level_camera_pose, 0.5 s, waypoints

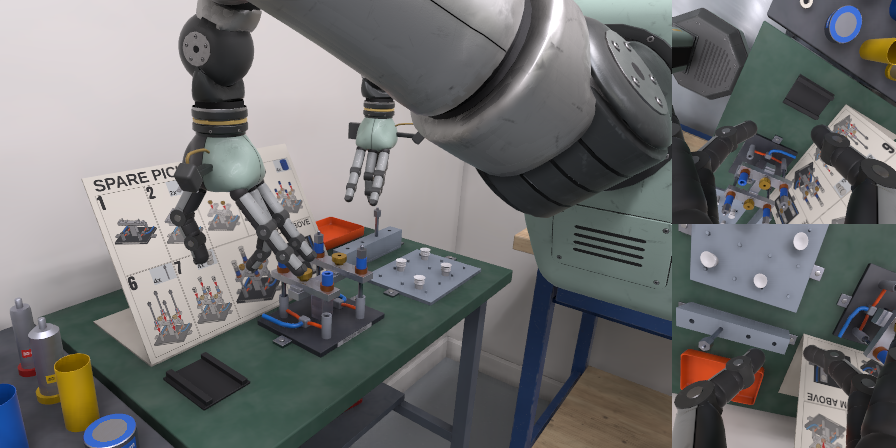R 82 275 991, -1 100 -1, -32 -1 -95, 35, tips 0 -27 145, 23 99 132, 0 26 147, -23 102 130. L -127 240 567, -1 100 0, -96 -1 26, 50, tips 0 35 145, 23 -99 133, 0 -33 147, -23 -96 135. Base. Camera 463, 1 33 94, 100 -2 0
R520569498499600499468499405035t500500500i500500500m500500500r500500500 L468560392499600500404499526050t500500500i500500500m500500500r500500500 B500500500

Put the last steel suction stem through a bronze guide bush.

R525580528500600500432500427036t500499500i500503497 Li500495495m500499500r500496496
